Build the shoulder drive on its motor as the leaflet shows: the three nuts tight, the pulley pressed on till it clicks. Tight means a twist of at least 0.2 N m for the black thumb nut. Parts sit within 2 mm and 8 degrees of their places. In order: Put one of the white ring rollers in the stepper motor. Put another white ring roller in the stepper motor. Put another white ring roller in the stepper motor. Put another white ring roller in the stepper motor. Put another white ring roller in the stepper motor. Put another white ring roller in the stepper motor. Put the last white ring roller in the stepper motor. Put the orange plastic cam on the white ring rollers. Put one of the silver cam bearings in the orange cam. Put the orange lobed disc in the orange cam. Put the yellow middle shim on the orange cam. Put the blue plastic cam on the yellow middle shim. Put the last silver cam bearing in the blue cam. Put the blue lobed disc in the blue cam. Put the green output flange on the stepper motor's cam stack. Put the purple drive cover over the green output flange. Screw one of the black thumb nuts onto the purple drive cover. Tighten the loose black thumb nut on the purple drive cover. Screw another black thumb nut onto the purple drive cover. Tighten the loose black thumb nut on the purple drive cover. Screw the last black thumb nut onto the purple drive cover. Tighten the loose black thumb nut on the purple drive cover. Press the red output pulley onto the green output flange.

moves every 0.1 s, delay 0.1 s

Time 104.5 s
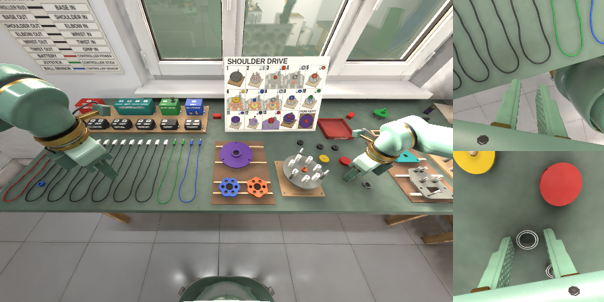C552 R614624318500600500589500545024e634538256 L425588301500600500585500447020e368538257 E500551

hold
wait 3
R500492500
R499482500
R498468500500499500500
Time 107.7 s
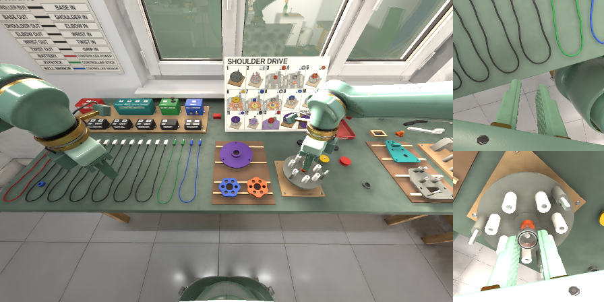C552 R567604318517598487563500578024e611526285 L425588301500600500585500447020e368538257 E500551

R500509500499500499500
R500507499
R500504499
hold
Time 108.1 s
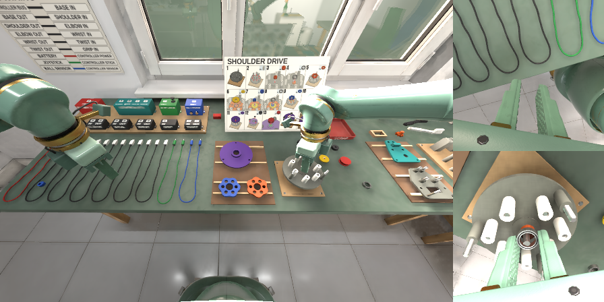C552 R567608318519597484563500578024e610527286 L425588301500600500585500447020e368537257 E500551

R500501500
R501501499
hold
R501500498
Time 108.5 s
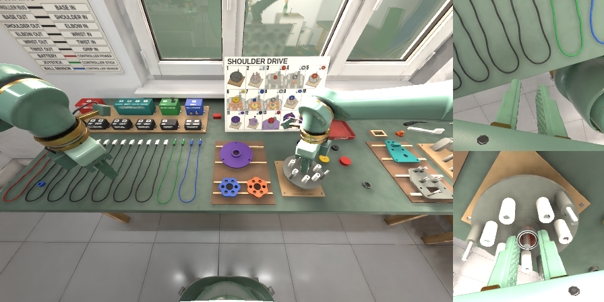C552 R567608318519597485563500578024e610527286 L425588301500600500585500447020e368538257 E500551

R501500498501500501500
R501501499504500505500
R501501499507500509500
R500502499509500512500
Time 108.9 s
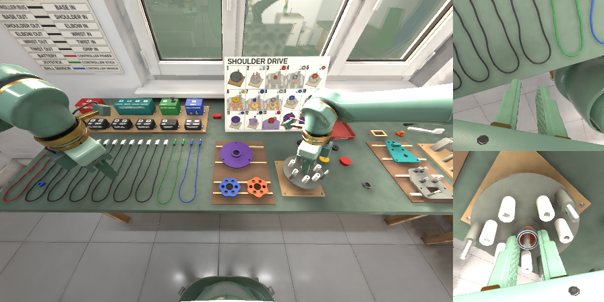C552 R568609318514598489563500578024e615529282 L425588301500600500585500447020e368538257 E500551

R500503500509500512500
R499502500506500508500
hold
hold
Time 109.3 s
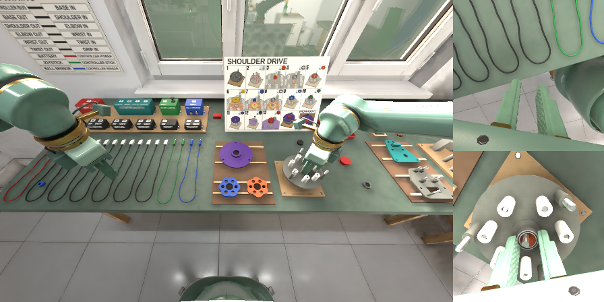C552 R567610318500600500563500578024e621532276 L425588301500600500585500447020e368538257 E500551

hold
R500501500
R500503500500500500514
R500502500500500500507
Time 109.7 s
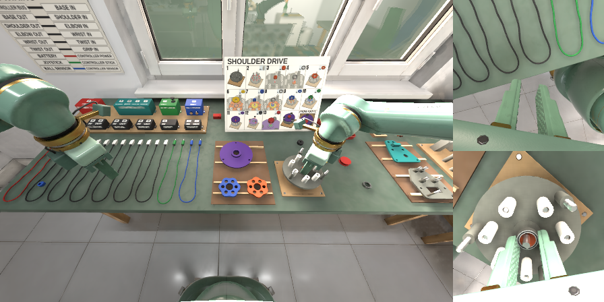C552 R567610318500600500563500578024e621532276 L425588301500600500585500447020e368538257 E500551

hold
hold
hold
hold
R500493499
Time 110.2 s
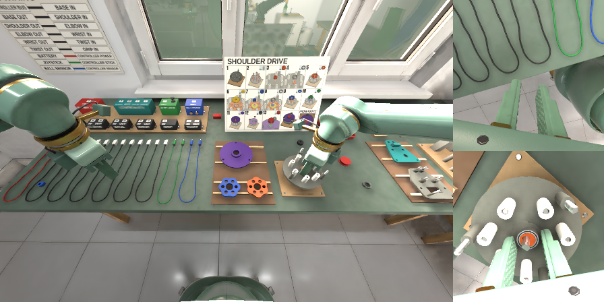C552 R567611318500600500563500578031e621532276 L425588301500600500585500447020e368538257 E500551

R500484499
R500470499
R498461499500499500500
R490467497500495500500
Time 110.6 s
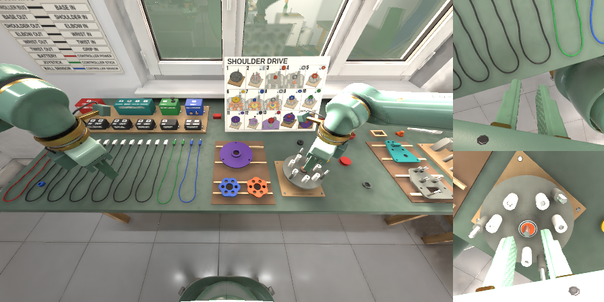C552 R567599318500600500562500578031e622527274 L425588301500600500585500447020e368538257 E500551

R479481494500489500540
R468500491500484500540
R461514488499480500540
R458520488500478500516e472501527
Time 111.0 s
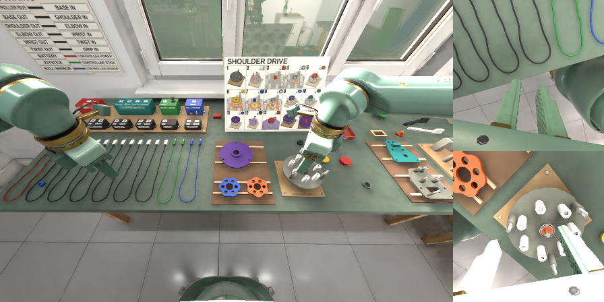C552 R557596315500600500547500588081e618525278 L425588301500600500585500447020e368538257 E500551

R457521487500478500500e470504527
R457520487500479500500e469508526
R460520488500480501500e469510523
R468519491500484501500
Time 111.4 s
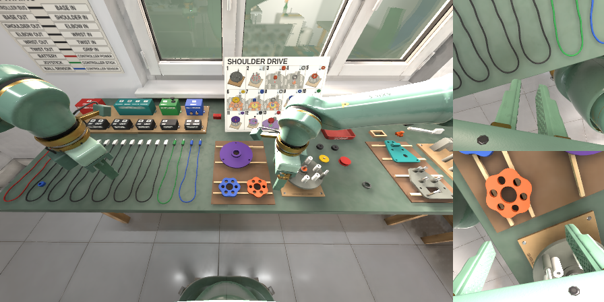C552 R538605310501600500515500599087e605527290 L425588301500600500585500447020e368538257 E500551

R477518493500488501500
R488514496
R497510499
R500505500
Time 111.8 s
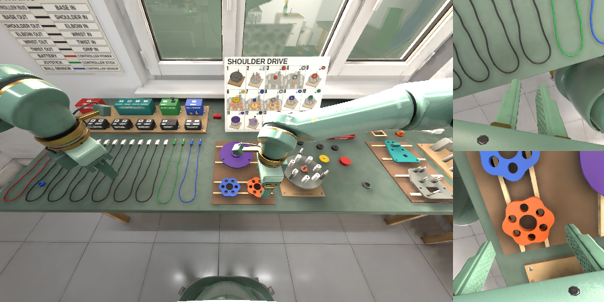C552 R529612308500600500501500600087e596531296 L425588301500600500585500447020e368538257 E500551

hold
hold
R499504500
R499510500500499500500
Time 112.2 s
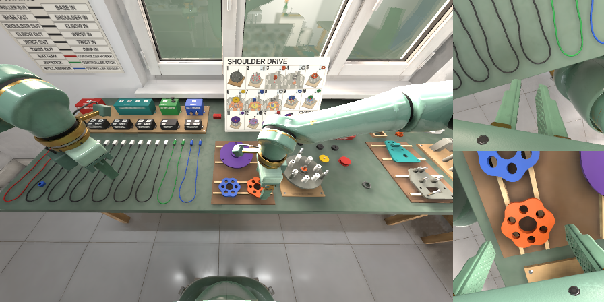C552 R529614308500600500501500600087e595533296 L425588301500600500585500447020e368538257 E500551

R499514500
R499515500
R499511500
R500506500
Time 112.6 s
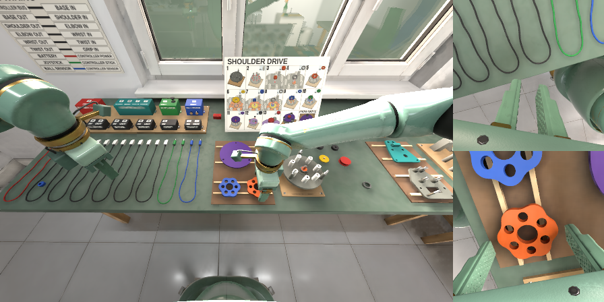C552 R529620308500600500500500600087e594536297 L425588301500600500585500447020e368538257 E500551

R500504499
R500502499
hold
R500500500
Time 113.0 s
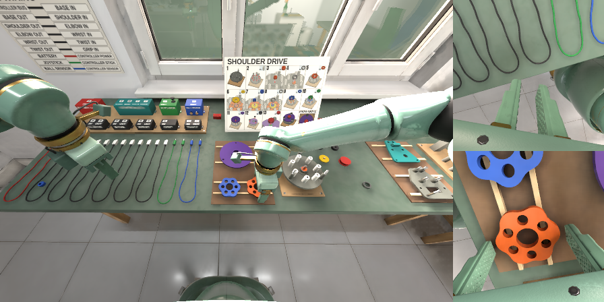C552 R529621308500600500500500600087e594537297 L425588301500600500585500447020e368538257 E500551

R500500500500500500477
hold
hold
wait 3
R500492499
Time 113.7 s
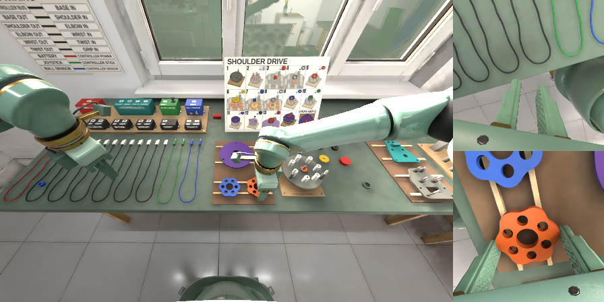C552 R529621308500600500500500600073e594537297 L425588301500600500585500447020e368538257 E500551

R500483499
R500470500
R502460500
R507456501
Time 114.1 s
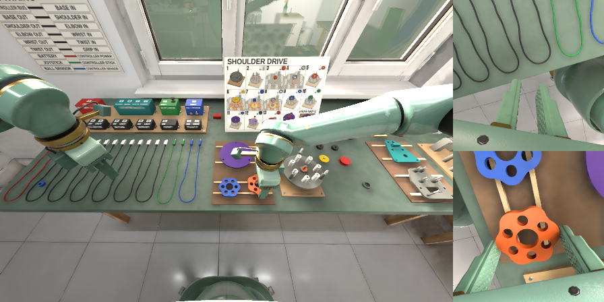C552 R529612308500600500500500600073e596530296 L425588301500600500585500447020e368538257 E500551

R515460504
R530474508
R542489511
R548496513
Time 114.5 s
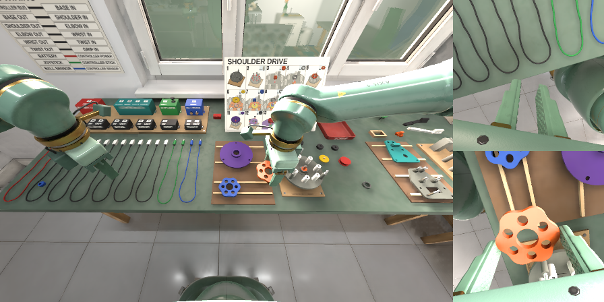C552 R538598311500600500500500600073e607523288 L425588301500600500585500447020e368538257 E500551

R549497513
R547497512
R544498512
R535505510
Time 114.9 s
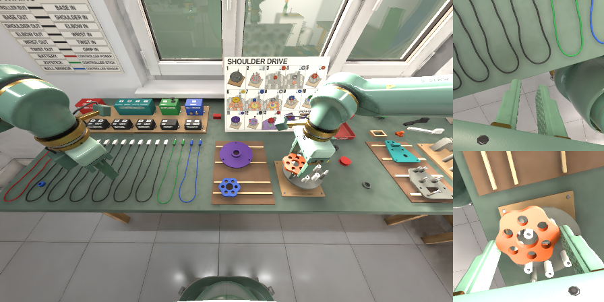C552 R559596316500600500500500600073e619523277 L425588301500600500585500447020e368538257 E500551

R525512507
R513513503
R504510501
hold
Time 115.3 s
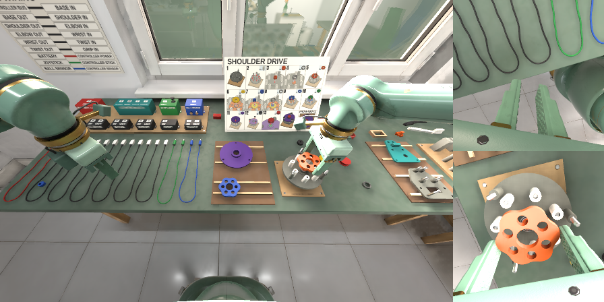C552 R568601319500600500500500600073e621526274 L425588301500600500585500447020e368538257 E500551

hold
R500500499
hold
R500500500501500500500
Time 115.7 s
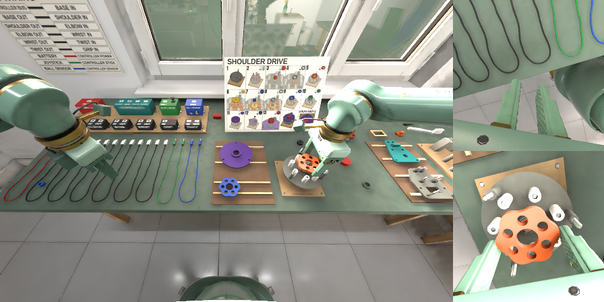C552 R569602319501600500500500600073e622526274 L425588301500600500585500447020e368538257 E500551

R500500500508500500500
R499500500514500500500
R499500499510500501500
R500501499503500501500
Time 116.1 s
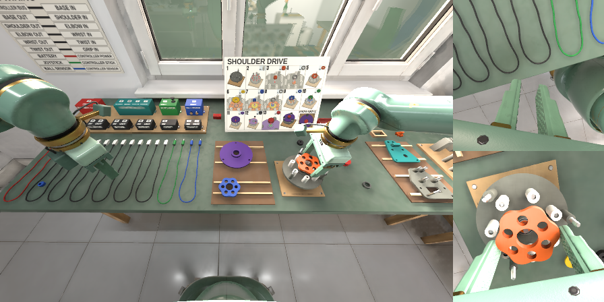C552 R568602319500599513500487599073e624528271 L425588301500600500585500447020e368538257 E500551

R500503500
R500504500e498498502
R500503499
R500501498
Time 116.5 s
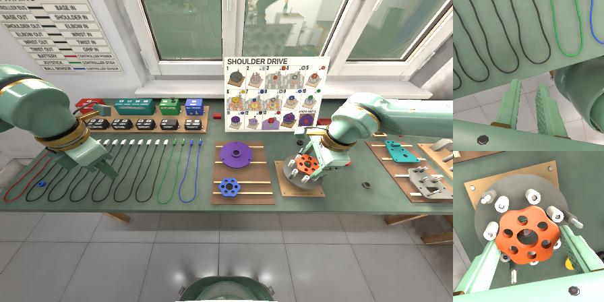C552 R568604319500599514500486599073e624527271 L425588301500600500585500447020e368538257 E500551

R500501498
R499501499
R499501499
R500501500
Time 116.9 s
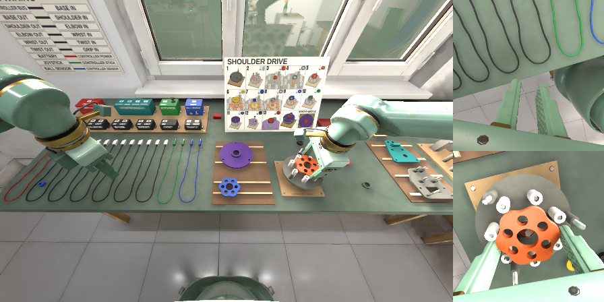C552 R568605318500599514500486599073e624528271 L425589301500600500585500447020e368538257 E500551

hold
R501501499
R501502499
R501502500
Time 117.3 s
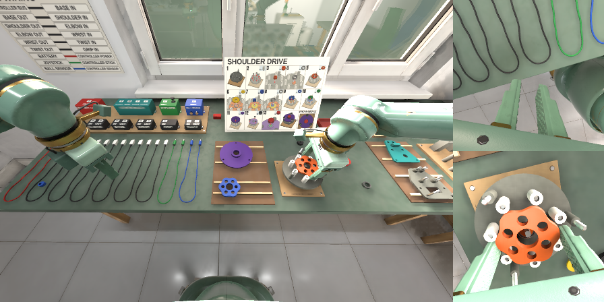C552 R568605318500599514500486599073e624528271 L425589301500600500585500447020e368538257 E500551

R500503500
R499503500
hold
R500500499
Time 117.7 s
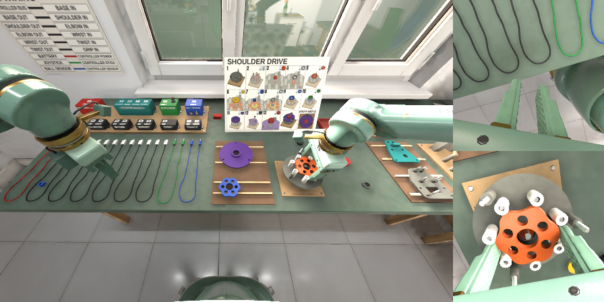C552 R568607319500599514500486599073e624529272 L425589301500600500585500447020e368538257 E500551

R500500499
hold
hold
R500501500
R500503500
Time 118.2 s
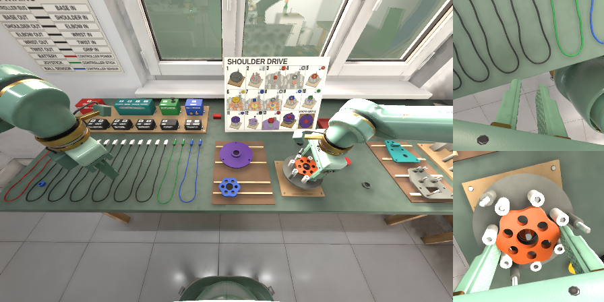C552 R568607319500599514500486599073e624529272 L425589301500600500585500447020e368538257 E500551

R500503499
R500503499
R500503499
R500502499
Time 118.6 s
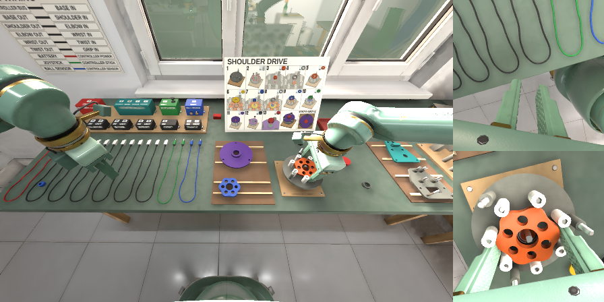C552 R568609318500599514500486599073e624530272 L425589301500600500585500447020e368538257 E500551

R500501500
R501500500
R501500500
R500500501
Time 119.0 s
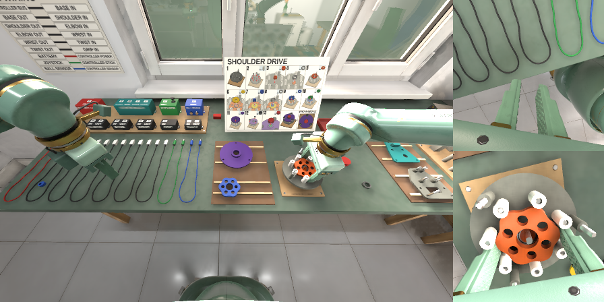C552 R568609319500599514500486599073e624530272 L425589301500600500585500447020e368538257 E500551

R499500500
R498500500
hold
hold
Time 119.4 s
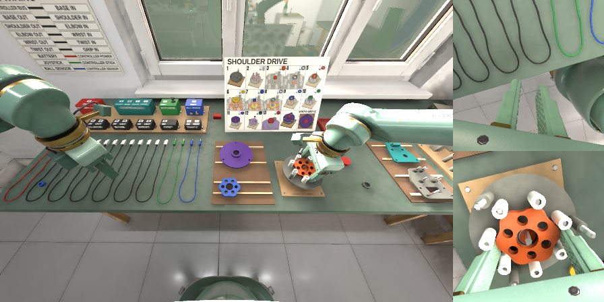C552 R568610319500599513500487599073e624530273 L425589301500600500585500447020e368538257 E500551

hold
R501500500
R501500500498500500500
R500500500494500500500
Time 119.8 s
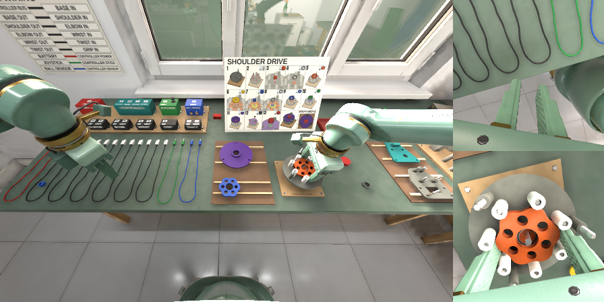C552 R568610319500599512500488599073e623530273 L425588302500600500585500447020e368538257 E500551

R500501499493500500500
R500501499493500500500
R500500499494500500500
R500500499496500500500
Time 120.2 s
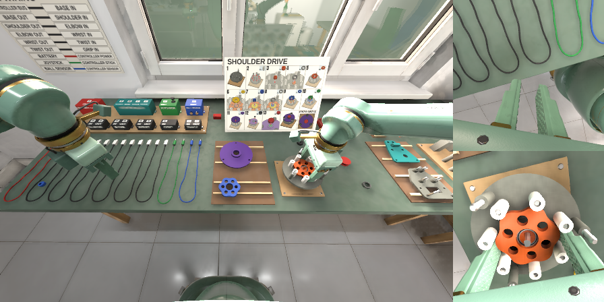C552 R568610319500600503500497600073e622530275 L425589301500600500585500447020e368538257 E500551

hold
hold
hold
R500501500
hold
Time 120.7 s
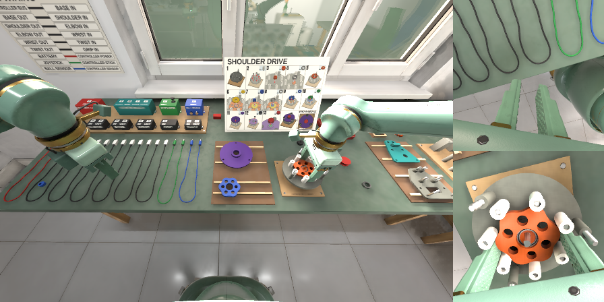C552 R568611319500600500500500600073e621530276 L425589301500600500585500447020e368538257 E500551

R500501499
R500501499500500500514
R500501500500500500504
R500500500
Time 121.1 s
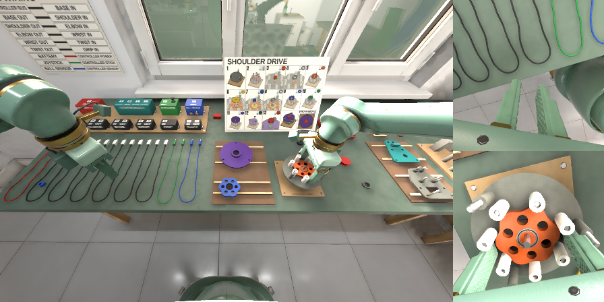C552 R568611319500600500500500600081e621530276 L425588302500600500585500447020e368538258 E500551

hold
hold
hold
R500492499
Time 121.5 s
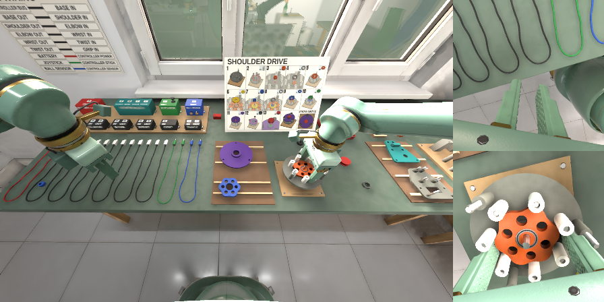C552 R568611319500600500500500600077e621530276 L425589301500600500585500447020e368538257 E500551

R500483500
R500469500
R503462501500500500471
R516479510
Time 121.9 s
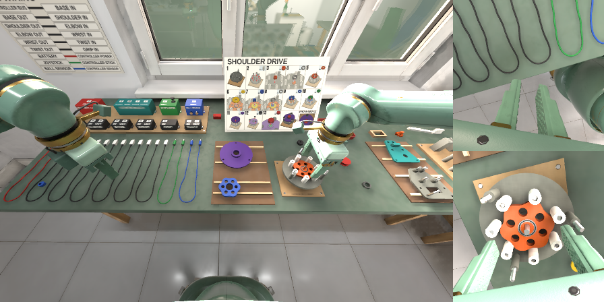C552 R569599319500600501500499600066e622525274 L425589301500600500585500447020e368538257 E500551

R530503519
R537517524
R539521525
R538522524
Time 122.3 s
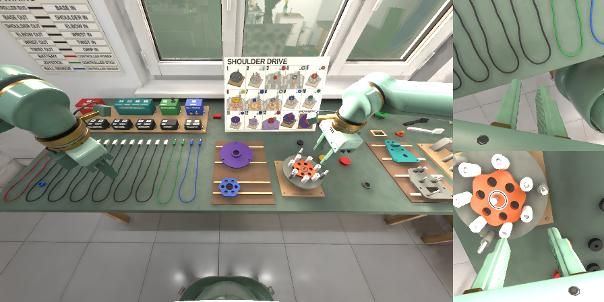C552 R584604329500600500500500600048e624528272 L425589301500600500585500447020e368538257 E500551

R536521524
R531518521
R525515516e496505506
R515512509
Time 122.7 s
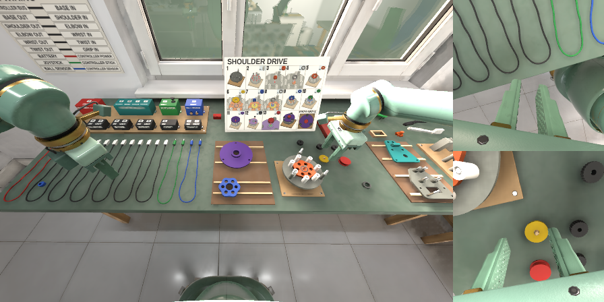C552 R597612337500600499500501600048e622532275 L425588301500600500585500447020e368538257 E500551

R506509504
R502505501
hold
hold
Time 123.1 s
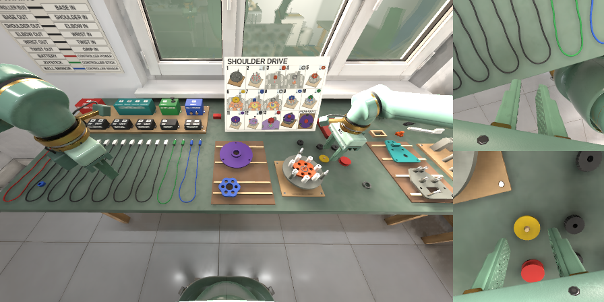C552 R599615338500600500500500600048e622533275 L425588301500600500585500447020e368538257 E500551

R500504499
R500508499
R500512499
R500514499
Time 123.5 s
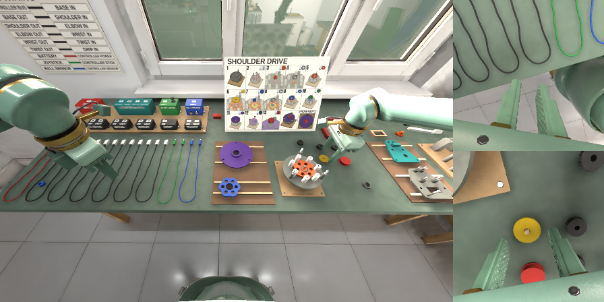C552 R599617338500600500500500600048e622534276 L425588301500600500585500447020e368538257 E500551

R500510499
R500504499
R500502500
R500502500
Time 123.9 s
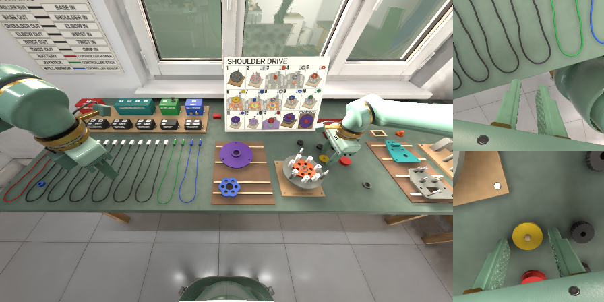C552 R599622338500600500500500600048e621536277 L425588301500600500585500447020e368538257 E500551

hold
hold
R500499499500500500481
hold
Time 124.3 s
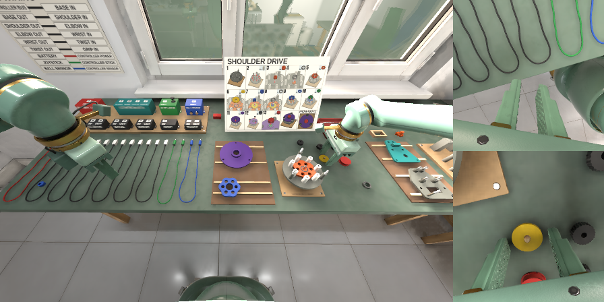C552 R599622338500600500500500600037e621536277 L425588301500600500585500447020e368538257 E500551

hold
R500500500
hold
R500500500500500500492
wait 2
R500493499
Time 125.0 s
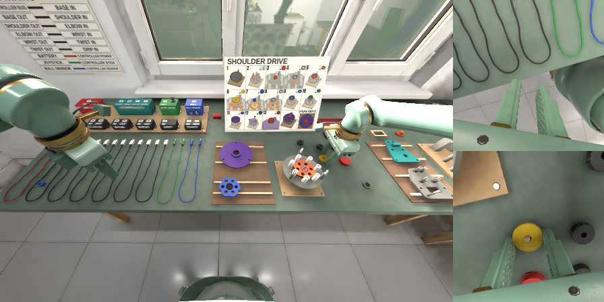C552 R599622338500600500500500600035e621536277 L425588301500600500585500447020e368538257 E500551

R499485499
R495473497
R490465493
R480467486
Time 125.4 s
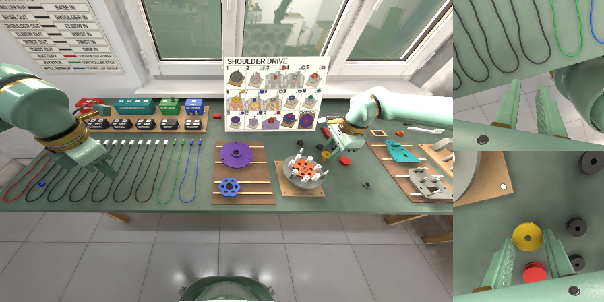C552 R597611337500600500500500600035e623531274 L425588301500600500585500447020e368538257 E500551

R470475480
R464482477
R462487475
R461490475
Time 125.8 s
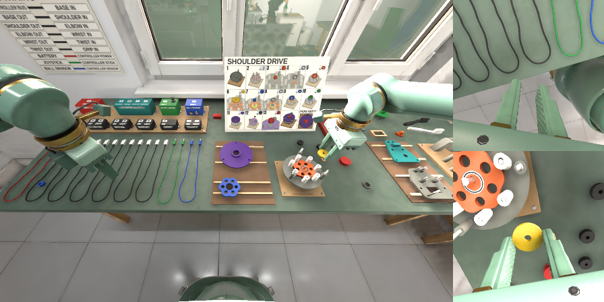C552 R582603328500600501500499600035e623527272 L425588301500600500585500447020e368538257 E500551

R463492477e494493506
R470497480e493494507
R478502485
R488506491
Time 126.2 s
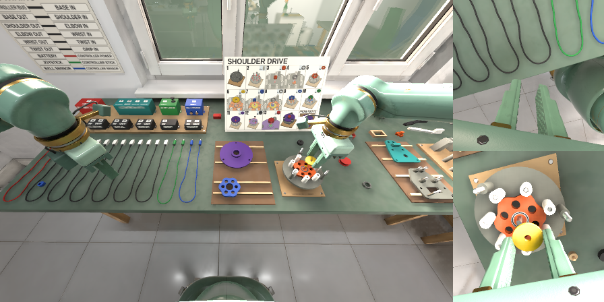C552 R569601319500600500500500600035e621525275 L425588301500600500585500447020e368538257 E500551

R495507497
R499505499
hold
hold
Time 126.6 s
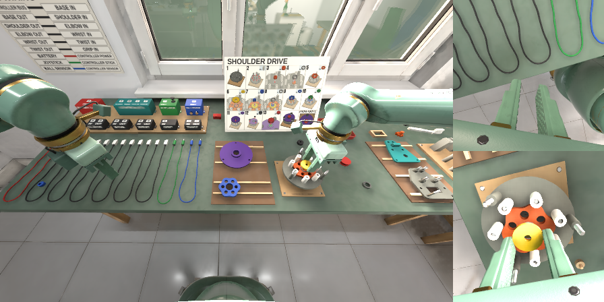C552 R567604318500600500500500600035e621526275 L425588301500600500585500447020e368538257 E500551

hold
R500502500
R499504500
R500504500
R500504500
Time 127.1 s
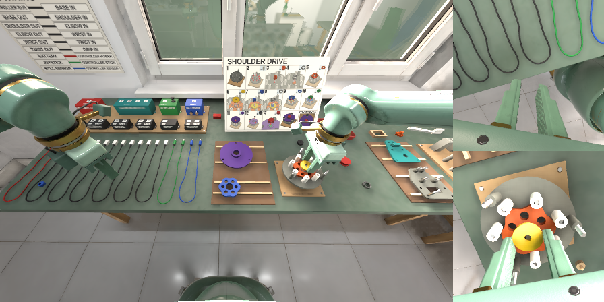C552 R567605319500600500500500600035e621527276 L425588301500600500585500447020e368538257 E500551

hold
hold
hold
R500502500
